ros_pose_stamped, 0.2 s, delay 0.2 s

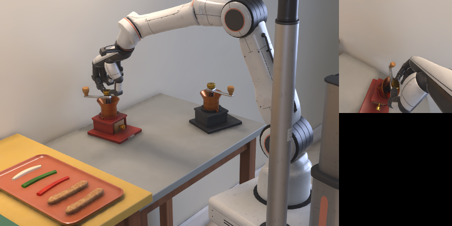R 719 183 145, 0 0 -100, 99 10 0, 13, tips 24 42 154, 25 90 157, 9 62 105, -14 57 94, -30 55 85. Camera -890 1081 866, 74 -53 -40, -59 -80 -3
pose: {position: {x: 0.7194, y: 0.1829, z: 0.1448}, orientation: {x: 0.671, y: 0.742, z: 0.001, w: 0.003}}
gripper: {position: 0.0129}
thumb: {thumb_x: 0.0241, thumb_y: 0.0416, thumb_z: 0.1544}
index: {index_x: 0.0246, index_y: 0.0896, index_z: 0.1571}
middle: {middle_x: 0.0091, middle_y: 0.0620, middle_z: 0.1054}
ring: {ring_x: -0.0140, ring_y: 0.0568, ring_z: 0.0940}
little: {little_x: -0.0301, little_y: 0.0552, little_z: 0.0845}

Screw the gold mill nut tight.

pose: {position: {x: 0.7191, y: 0.1829, z: 0.1442}, orientation: {x: 0.671, y: 0.742, z: 0.000, w: 0.002}}
gripper: {position: 0.0000}
thumb: {thumb_x: 0.0251, thumb_y: 0.0492, thumb_z: 0.1511}
index: {index_x: 0.0267, index_y: 0.0807, index_z: 0.1527}
middle: {middle_x: 0.0091, middle_y: 0.0618, middle_z: 0.0981}
ring: {ring_x: -0.0139, ring_y: 0.0568, ring_z: 0.0880}
little: {little_x: -0.0291, little_y: 0.0563, little_z: 0.0790}
